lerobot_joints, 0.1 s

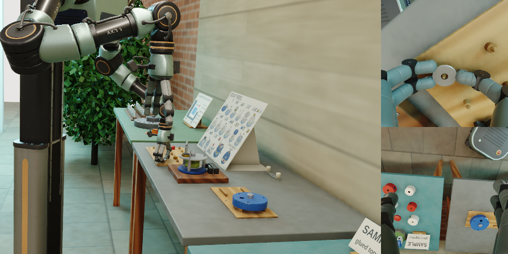R joints 0 54 125 59 -108 -91, 383 -370 349, 3 0 -100, -50 87 -1, 126, tips 0 -75 146, 12 74 147, -12 74 147. L joints -27 34 84 36 -59 -107, 232 453 10, 0 0 -100, 23 97 0, 23, tips 0 22 129, 12 -17 130, -12 -18 130. Torso joints 930. Base. Camera 617 -1448 519, -14 97 -18, 99 15 7
{"right_j1.pos": 0.2, "right_j2.pos": 54.0, "right_j3.pos": 125.0, "right_j4.pos": 58.6, "right_j5.pos": -108.5, "right_j6.pos": -90.8, "right_grip.pos": 100, "right_thumb_x.pos": 0.0, "right_thumb_y.pos": -74.9, "right_thumb_z.pos": 145.6, "right_index_x.pos": 11.5, "right_index_y.pos": 73.7, "right_index_z.pos": 146.7, "right_middle_x.pos": -11.5, "right_middle_y.pos": 73.7, "right_middle_z.pos": 146.7, "left_j1.pos": -26.8, "left_j2.pos": 34.4, "left_j3.pos": 84.3, "left_j4.pos": 36.2, "left_j5.pos": -58.7, "left_j6.pos": -107.1, "left_grip.pos": 18, "left_thumb_x.pos": 0.0, "left_thumb_y.pos": 21.9, "left_thumb_z.pos": 128.9, "left_index_x.pos": 11.5, "left_index_y.pos": -17.3, "left_index_z.pos": 130.3, "left_middle_x.pos": -11.5, "left_middle_y.pos": -18.1, "left_middle_z.pos": 130.3, "t1.pos": 930.0, "forward.pos": 0.0, "left.pos": 0.0, "turn_left.pos": 0.0}

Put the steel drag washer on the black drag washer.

{"right_j1.pos": 0.2, "right_j2.pos": 54.0, "right_j3.pos": 125.0, "right_j4.pos": 58.6, "right_j5.pos": -108.5, "right_j6.pos": -90.8, "right_grip.pos": 100, "right_thumb_x.pos": 0.0, "right_thumb_y.pos": -74.9, "right_thumb_z.pos": 145.6, "right_index_x.pos": 11.5, "right_index_y.pos": 73.6, "right_index_z.pos": 146.8, "right_middle_x.pos": -11.5, "right_middle_y.pos": 73.6, "right_middle_z.pos": 146.8, "left_j1.pos": -26.8, "left_j2.pos": 34.4, "left_j3.pos": 84.3, "left_j4.pos": 36.2, "left_j5.pos": -58.7, "left_j6.pos": -107.1, "left_grip.pos": 6, "left_thumb_x.pos": 0.0, "left_thumb_y.pos": 19.6, "left_thumb_z.pos": 128.7, "left_index_x.pos": 11.5, "left_index_y.pos": -16.0, "left_index_z.pos": 129.8, "left_middle_x.pos": -11.5, "left_middle_y.pos": -15.6, "left_middle_z.pos": 130.3, "t1.pos": 930.0, "forward.pos": 0.0, "left.pos": 0.0, "turn_left.pos": 0.0}
